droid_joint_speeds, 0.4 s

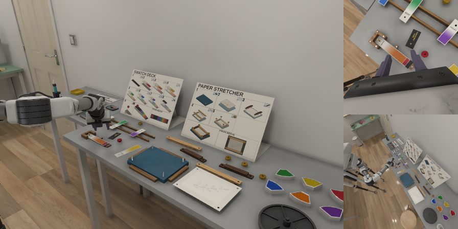R joints 65 102 -103 121 -73 41 -22, 693 68 93, 19 52 -83, 93 -36 -1, 52. Torso joints 637. Base. Camera 428 -1149 680, 44 80 -41, 87 -50 -3

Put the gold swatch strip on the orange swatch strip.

[0.08, 0.28, -0.16, 0.11, -0.42, -0.32, 0.97, 0.53, -0.001, 0.000, 0.000, 0.000]
